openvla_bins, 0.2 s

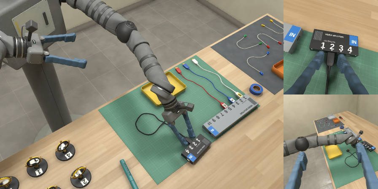R -217 -149 890, 84 -4 53, 39 73 -56, 124. L 196 186 1125, 45 84 31, -70 55 -46, 34. Camera 1013, 2 -63 -78

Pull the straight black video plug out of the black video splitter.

128 128 128 128 128 128 255 128 128 128 128 128 128 4
